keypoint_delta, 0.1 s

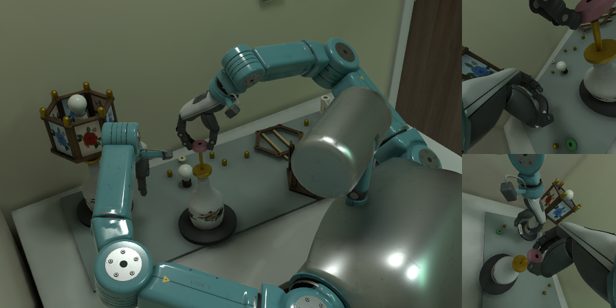R -101 663 917, 1 100 1, -96 1 29, 30, tips 14 24 124, 24 68 125, 6 69 125. L -241 753 903, 0 100 0, 16 0 -99, 54, tips 15 -13 124, 23 -81 126, 6 -82 125. Base. Camera 927, -3 60 80, 100 5 0

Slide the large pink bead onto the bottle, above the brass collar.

R500505500486499504514499496t501515496i499492498m500493498 L500500500501500496499500505t500500500i500500500m500500500 B500500500
